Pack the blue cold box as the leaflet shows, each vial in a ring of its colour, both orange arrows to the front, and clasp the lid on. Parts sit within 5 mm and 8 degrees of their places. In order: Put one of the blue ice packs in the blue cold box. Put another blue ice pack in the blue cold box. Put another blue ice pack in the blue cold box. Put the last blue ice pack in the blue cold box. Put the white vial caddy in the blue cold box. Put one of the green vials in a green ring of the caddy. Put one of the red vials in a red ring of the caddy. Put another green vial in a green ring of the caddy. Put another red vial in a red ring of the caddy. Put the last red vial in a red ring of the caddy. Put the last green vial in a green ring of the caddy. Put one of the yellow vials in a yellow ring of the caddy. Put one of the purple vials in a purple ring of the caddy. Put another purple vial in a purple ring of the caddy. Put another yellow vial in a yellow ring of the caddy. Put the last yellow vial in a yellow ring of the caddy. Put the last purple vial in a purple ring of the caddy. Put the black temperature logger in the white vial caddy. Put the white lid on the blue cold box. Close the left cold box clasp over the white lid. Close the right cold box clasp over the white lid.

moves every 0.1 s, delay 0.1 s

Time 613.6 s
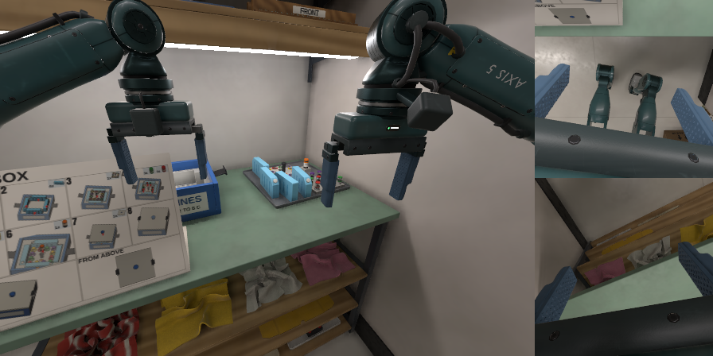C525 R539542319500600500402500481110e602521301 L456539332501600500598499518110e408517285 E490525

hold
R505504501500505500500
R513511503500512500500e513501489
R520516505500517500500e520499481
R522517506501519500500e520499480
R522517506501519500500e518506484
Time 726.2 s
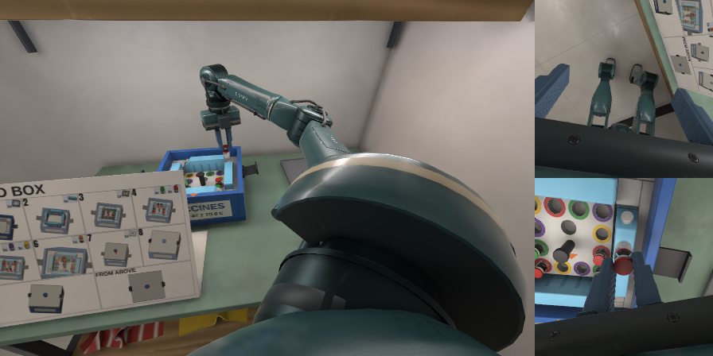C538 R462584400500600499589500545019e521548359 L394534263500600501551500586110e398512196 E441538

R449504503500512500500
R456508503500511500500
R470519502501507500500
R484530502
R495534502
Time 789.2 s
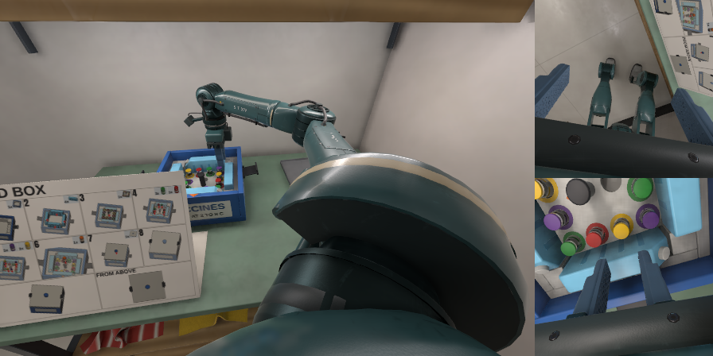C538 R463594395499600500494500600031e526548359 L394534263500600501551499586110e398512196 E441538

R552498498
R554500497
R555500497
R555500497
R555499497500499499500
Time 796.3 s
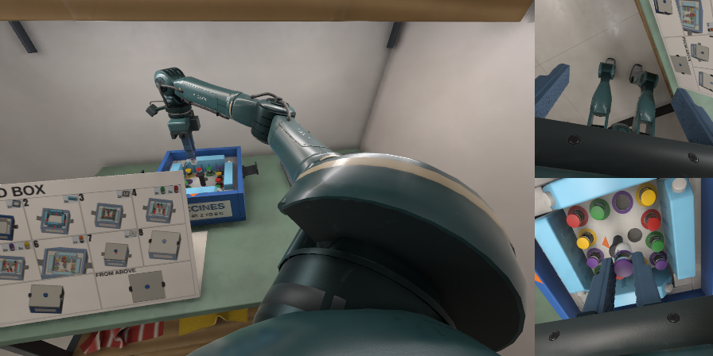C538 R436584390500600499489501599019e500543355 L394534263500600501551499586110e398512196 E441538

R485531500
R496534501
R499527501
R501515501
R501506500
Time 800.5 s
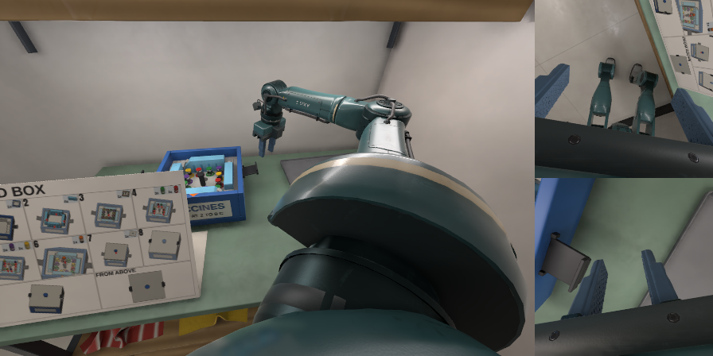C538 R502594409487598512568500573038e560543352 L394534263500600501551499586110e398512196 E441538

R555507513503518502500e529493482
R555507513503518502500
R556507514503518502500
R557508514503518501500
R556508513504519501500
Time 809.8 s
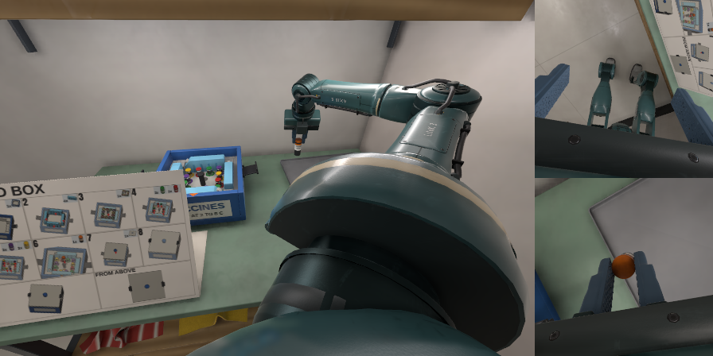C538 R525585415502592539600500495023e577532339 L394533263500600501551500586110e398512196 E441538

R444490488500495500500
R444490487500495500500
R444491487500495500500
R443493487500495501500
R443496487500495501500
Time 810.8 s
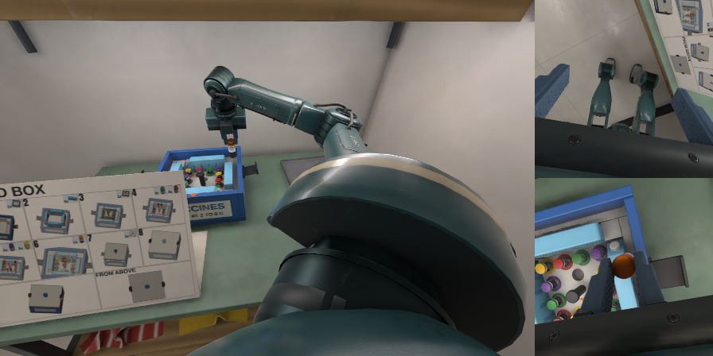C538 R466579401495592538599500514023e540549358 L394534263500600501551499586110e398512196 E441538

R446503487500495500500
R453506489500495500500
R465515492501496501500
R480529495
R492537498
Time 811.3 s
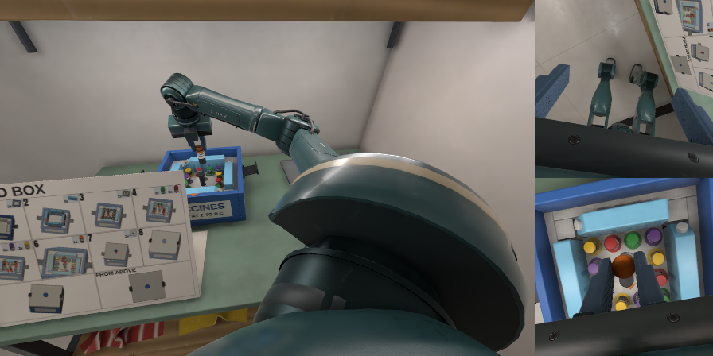C538 R443583396492592539598500522023e518553358 L394534263500600501551499586110e398512196 E441538

R498534499
R500523500
R500511500
hold
hold
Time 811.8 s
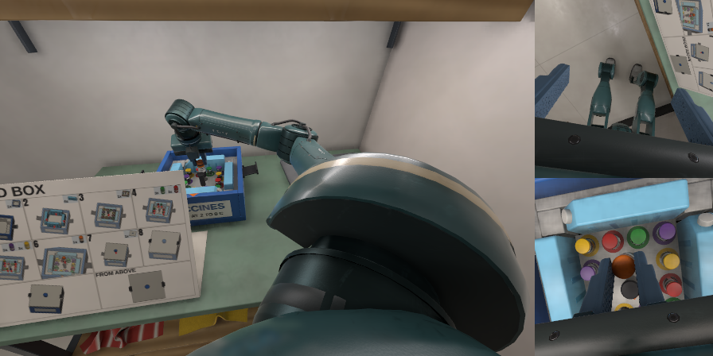C538 R441596396491592539598500522023e518558357 L394534263500600501551499586110e398512196 E441538

hold
hold
hold
R500499500
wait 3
R500505500
R500510499
R501513499
R500512499
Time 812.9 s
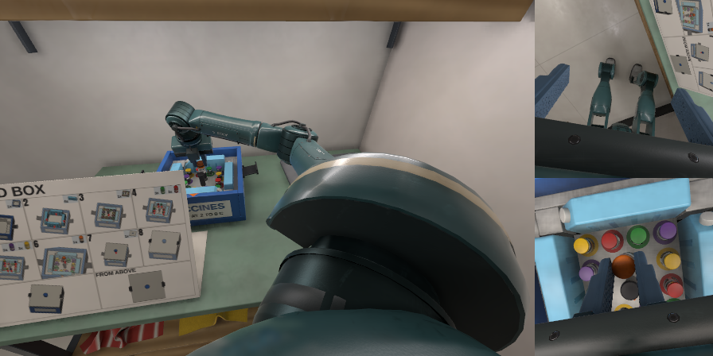C538 R441598395491592539598500522023e518559357 L394534263500600501551499586110e398512196 E441538

R501513500
R500513500
R500508500
hold
hold
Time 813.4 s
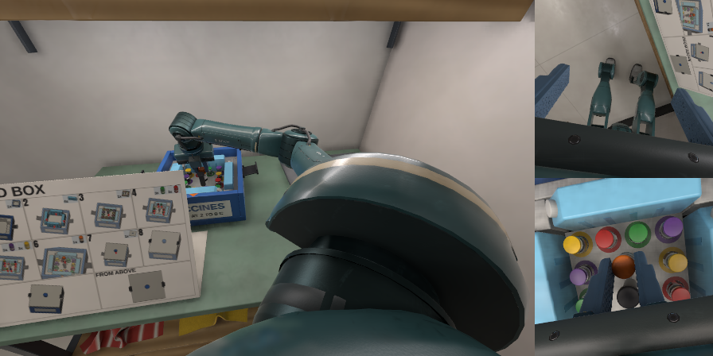C538 R442604395491592539598500522023e518561357 L394534263500600501551499586110e398512196 E441538

R500500500500500500515
R500500500500500500505
hold
hold
R500498500
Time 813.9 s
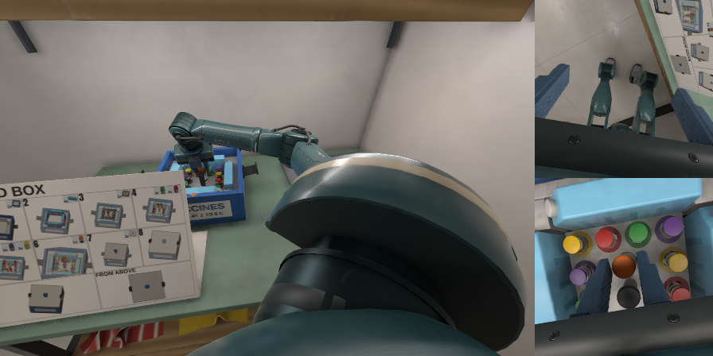C538 R442604395491592539598500522028e518561357 L394534263500600501551499586110e398512196 E441538

R500489500
R500478500
R500473501
R499474501499498500534
R499481499496493499500
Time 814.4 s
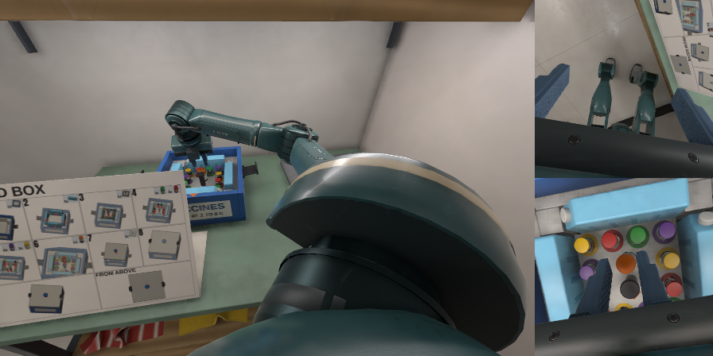C538 R442595395491592539598500522028e518558357 L394534263500600501551499586110e398512196 E441538

R499488498494488498500
R499491498493485497500
R499492498492485497500
R500492498492485497500
R500492498493485497500
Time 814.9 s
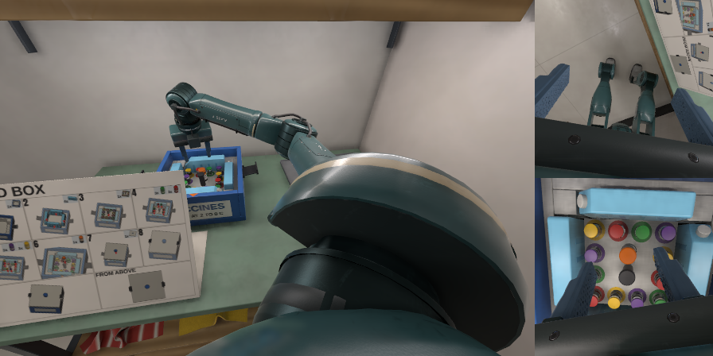C538 R441589394488596525590500543062e517555358 L394534263500600501551499586110e398512196 E441538

R500491498494484496500
R500492498494485496500
R500495498496491497500
hold
hold
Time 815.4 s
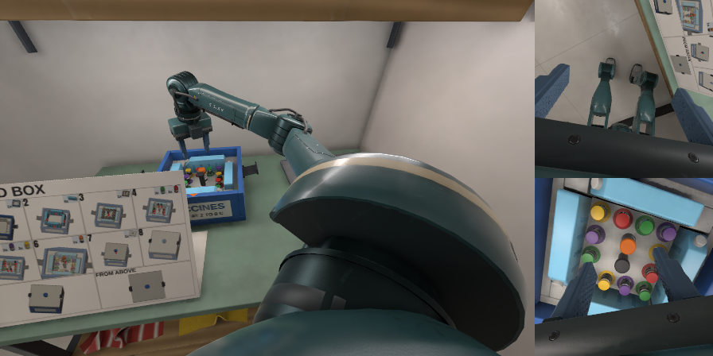C538 R441585394489598514578500563062e513552358 L394534263500600501551499586110e398512196 E441538

hold
hold
hold
R500501501
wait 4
Re502490502
Re506485502
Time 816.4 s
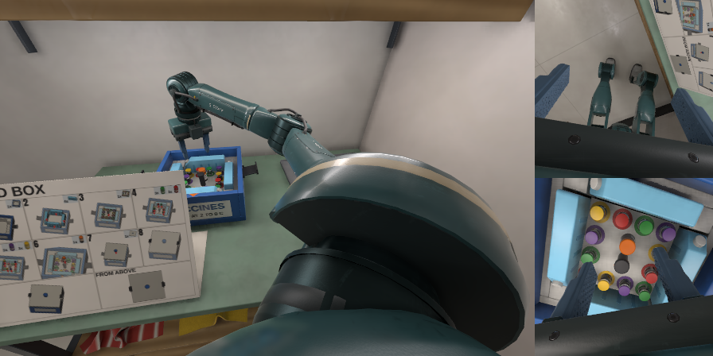C538 R441585394489598514578500562062e513551358 L394534263500600501551499586110e398512196 E441538

Re507482502
R500499500e504482502
Re503483502
R500499500e503483500 Le500501500
R500499500500499500500e501481500
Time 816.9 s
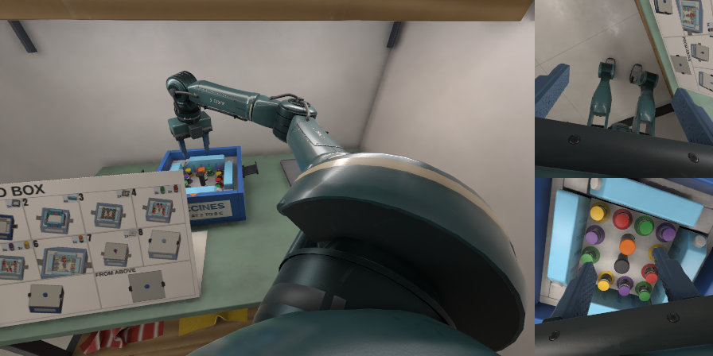C538 R441585394489599513578500562062e515544359 L394534263500600501551499586110e398512196 E441538

Re503481499
Re501483499
R499499500e501484498
R499499500501500500500e499483498
Re498483498
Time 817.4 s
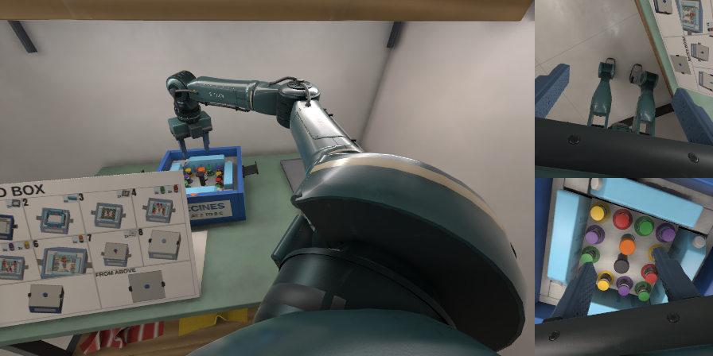C538 R441585394489599513578500563062e516534358 L394534263500600501551499586110e398512196 E441538

Re499483497
Re497483497
R500499500e498486497
Re499492498
hold
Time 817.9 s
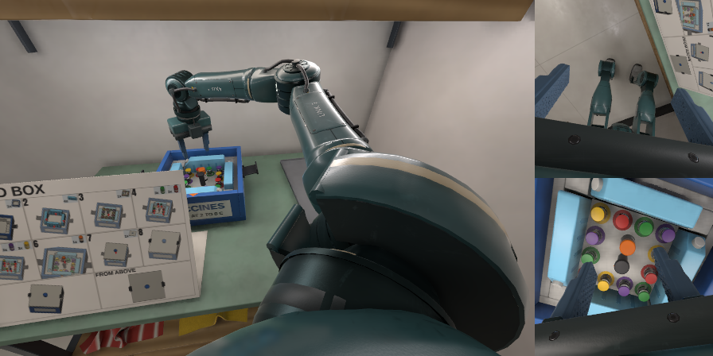C538 R441585394489598514578500562062e515526357 L394534263500600501551499586110e398512196 E441538

hold
hold
B502502500
B509507500
B518514500
B527520500
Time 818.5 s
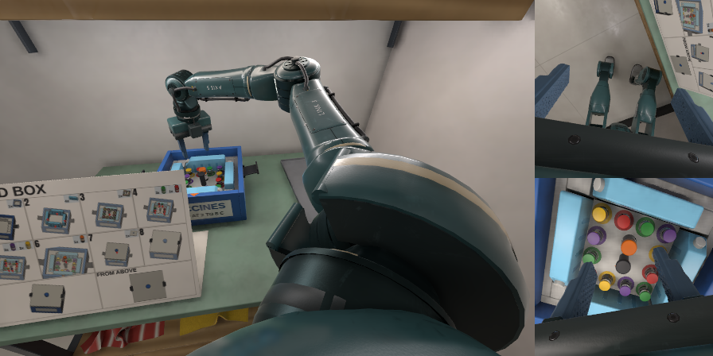C538 R441585394489598514578500562062e513525356 L394533263500600501551500586110e396512195 E441538

B534526500
B540531500
B545534501
B547535501
B547535500
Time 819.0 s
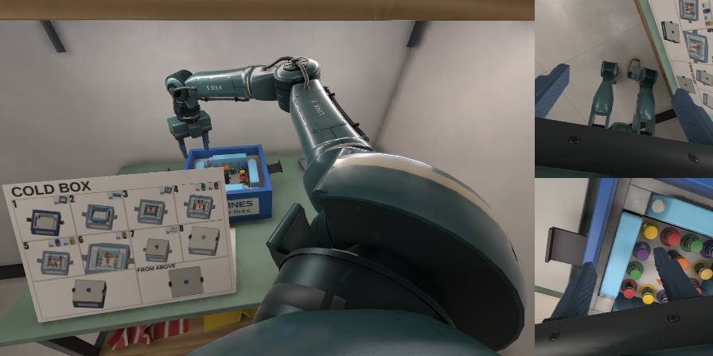C538 R441585394489598514578500562062e515525357 L394533263500600501551500586110e398512196 E441538

B545534500
B541531500
B536527501
B529522500
B521517500
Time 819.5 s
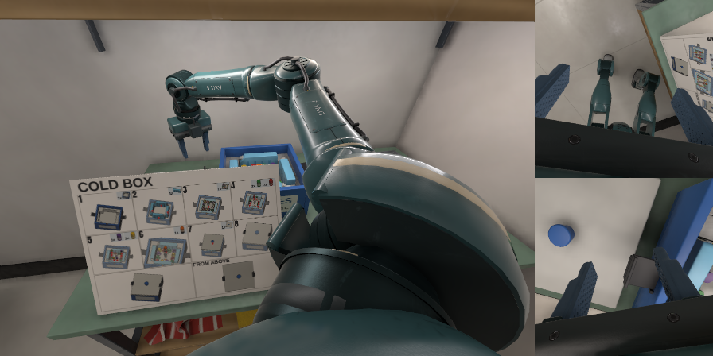C538 R441585394489598514578500562062e515525357 L394534263500600501551499586110e398512196 E441538

B512510500
hold
hold
hold
hold
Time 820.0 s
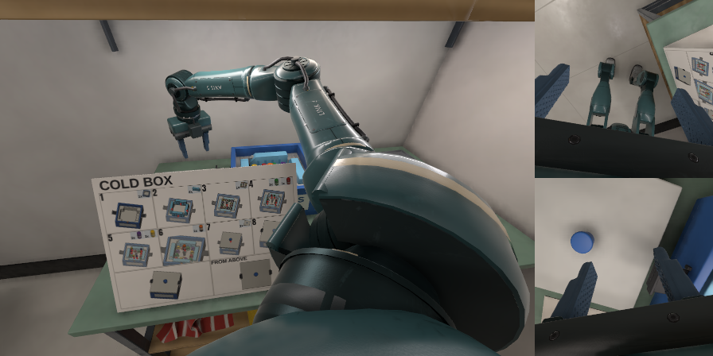C538 R441585394489598514578500562062e515525357 L394534263500600501551499586110e398512196 E441538

hold
hold
hold
R493507497
R485516493
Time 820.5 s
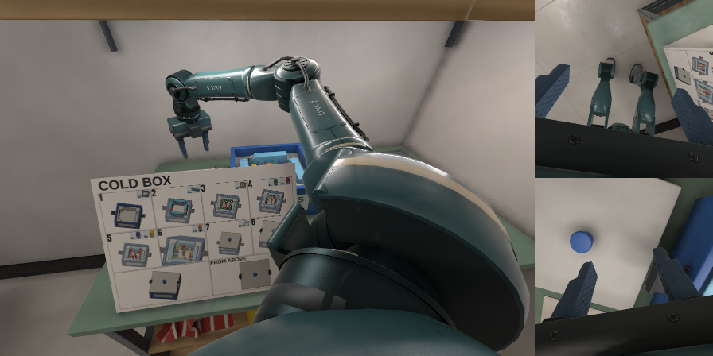C538 R441585394489598514578500562062e515525357 L394533263500600501551499586110e398512196 E441538

R477524488
R473528486
R472530485
R473530486
R477524489500499501500
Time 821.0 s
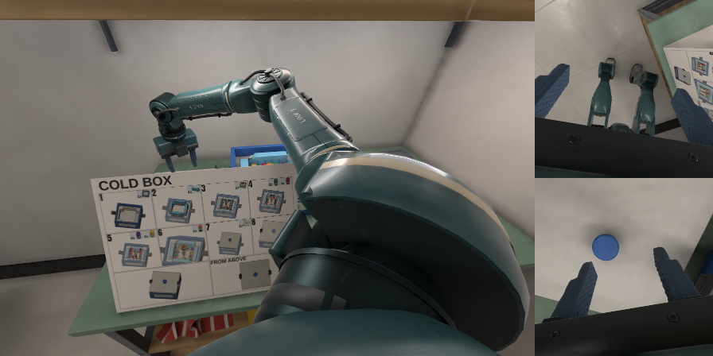C538 R429599387490599514578500562062e504529355 L394534263500600501551499586110e398512196 E441538

R484516492
R492508496
hold
hold
hold
hold
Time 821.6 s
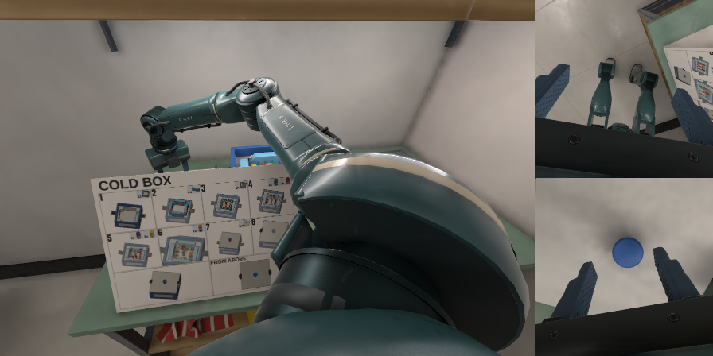C538 R423604384489598514578500563062e497533353 L394534263500600501551499586110e398512196 E441538

R501508501
R501516502
R501522502499501499500
R501522502
R501521501500500500500
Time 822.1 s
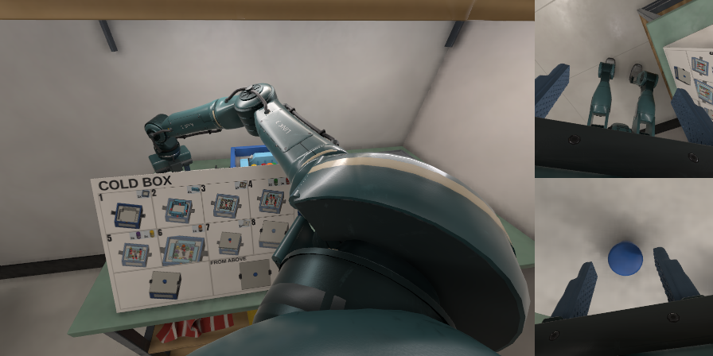C538 R423612385490599513578500562062e496537353 L394534263500600501551499586110e398512196 E441538

R500517500
R500509500
R500503500
R500500500
hold
R500500499500500500466
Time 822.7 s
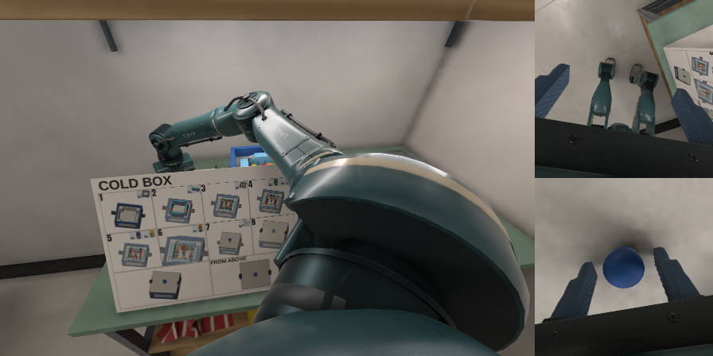C538 R423617386489599513578500562062e495540353 L394534263500600501551499586110e398512196 E441538

hold
hold
hold
hold
hold
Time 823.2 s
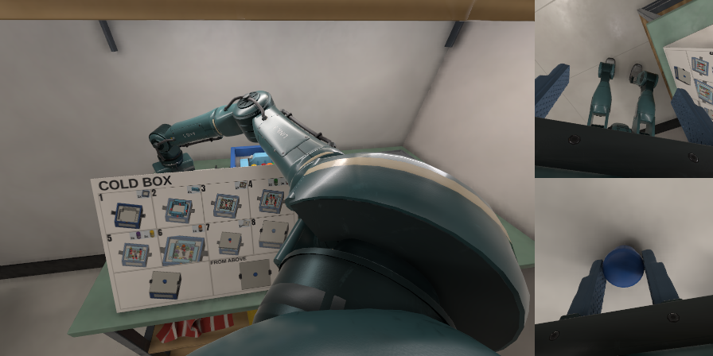C538 R423617385489599513578500562039e495540353 L394534263500600501551499586110e398512196 E441538

R499498500
R495491500
R489482499
R479478497
R472477495
R476472496
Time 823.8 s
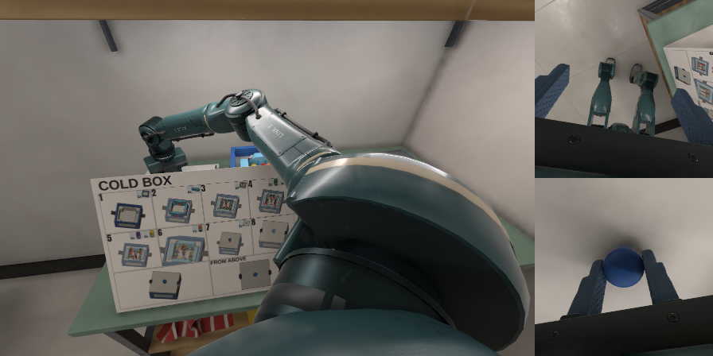C538 R417610385490599513578500562039e491538351 L394533263500600501551499586110e398512196 E441538

R487464499
R496453501
R500448500
R508453501e510473501
R518465502e520477506
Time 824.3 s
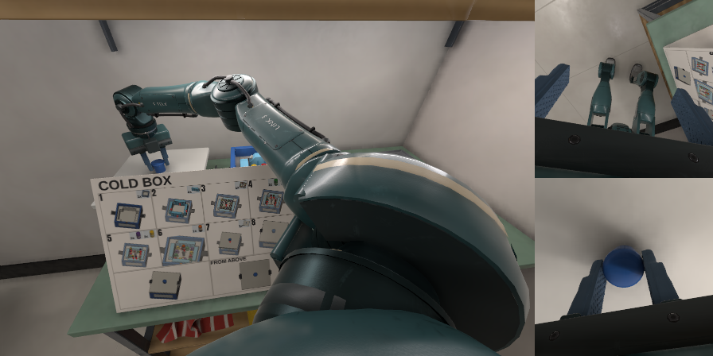C538 R413589384489599513578500563039e486531348 L394534263500600501551499586110e398512196 E441538

R533479506
R546489507
R554495508
R556497507500500500500
R556498507
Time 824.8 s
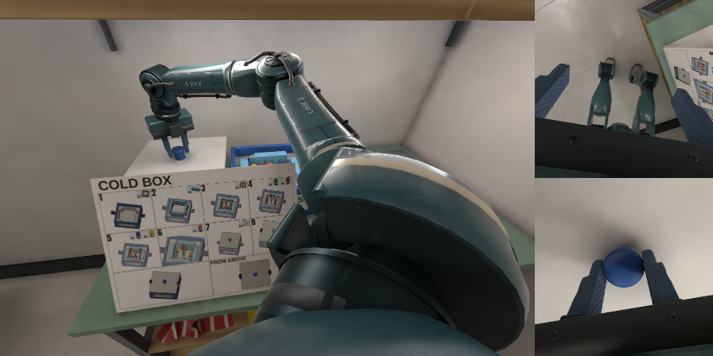C538 R434581387489598513578500563039e506523354 L394533263500600501551499586110e398512196 E441538

R556498507
R557498508
R557498508500500499500
R557498507
R557498507
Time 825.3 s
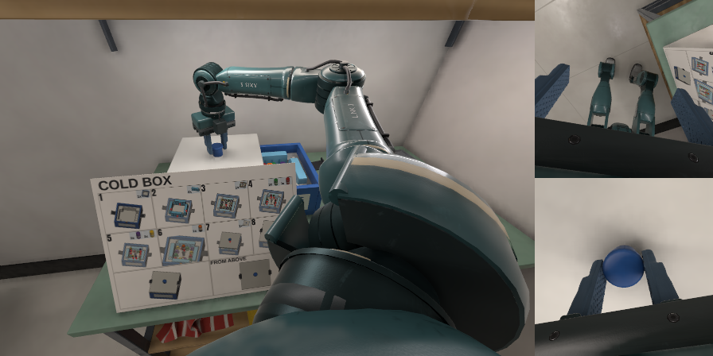C538 R463581390489598513578500563039e536527357 L394533263500600501551499586110e398512196 E441538

R558498507
R557498507
R557498507
R554497507
R544498506
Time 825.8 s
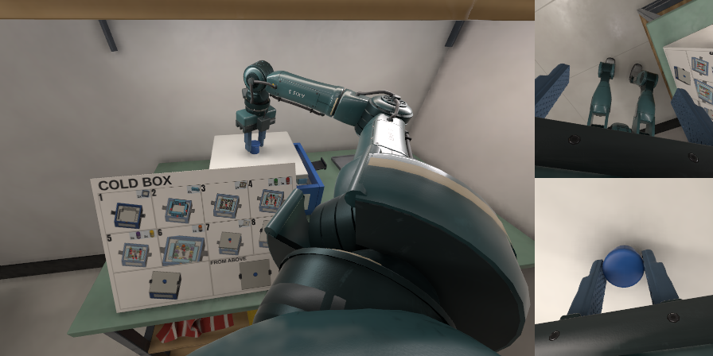C538 R492581394488598513577501563039e560541352 L394533263500600501551499586110e398512196 E441538

R532498504
R517499502
hold
R500499500
hold
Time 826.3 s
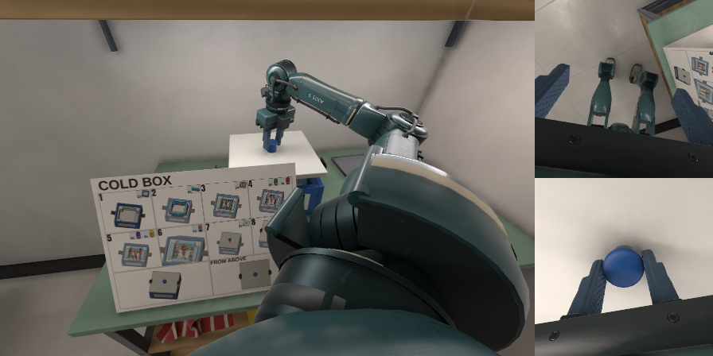C538 R503581395489598513577500564039e568548347 L394533263500600501551499586110e398512196 E441538

hold
hold
R500498500
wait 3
R499506497e500505499
R498513495e502507498
R499514496e502506498
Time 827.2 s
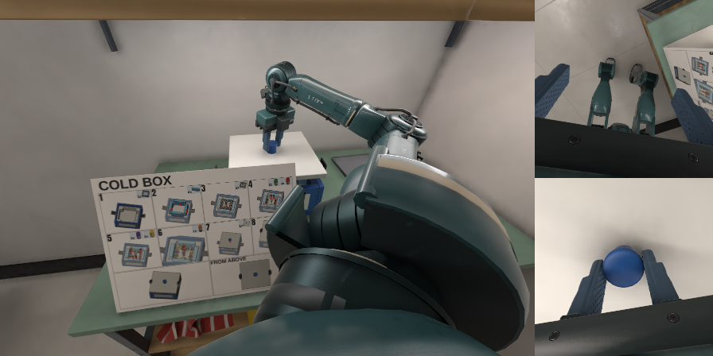C538 R503584394489598513577500563039e568550347 L394534263500600501551499586110e398512196 E441538

R500512498
R500512499
R500512499
R500507499
hold
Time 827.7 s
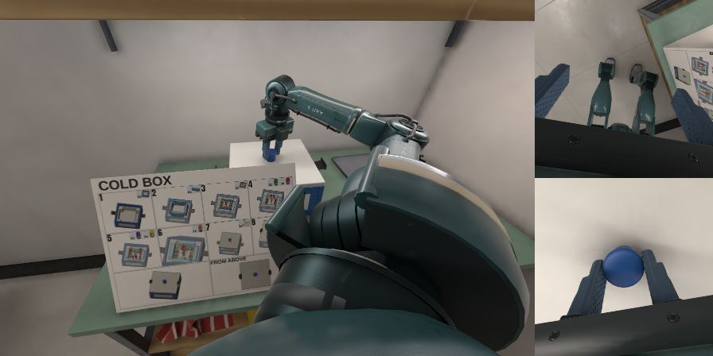C538 R502589394488598513577501563039e569551346 L394534263500600501551499586110e398512196 E441538

R501502499
hold
R501503499499500499514
R501503499499500499511
R500501500
hold
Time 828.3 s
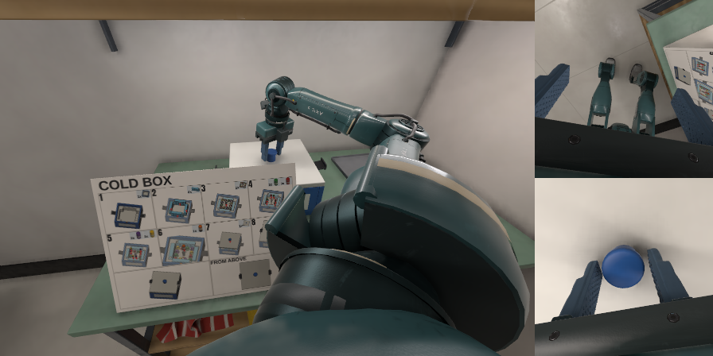C538 R502590394489599513577501563050e569551346 L394534263500600501551499586110e398512196 E441538

R500498500
R499489500
R496479499500499500500
R488479498499495499500
R482486497497489497523
R476494496496485496500
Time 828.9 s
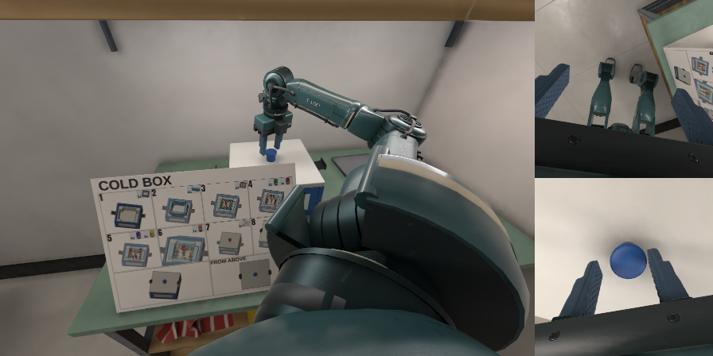C538 R500583393489599512576501566050e567548348 L394533263500600501551499586110e398512196 E441538

R472499495496483496500
R471502494496483495500
R471504494496483495500
R471505495496483494500
R471506495497483494500
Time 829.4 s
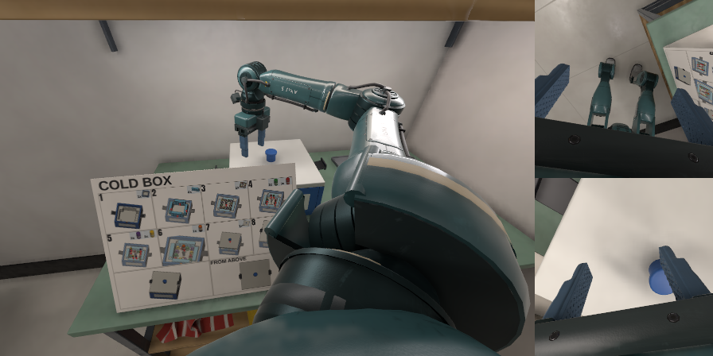C538 R487582391495600503553500585073e554537354 L394534263500600501551499586110e398512196 E441538

R471507495497483495500
R472508495497483495500
R473508495498482494500
R473508495499482494500
R474508496499483494500
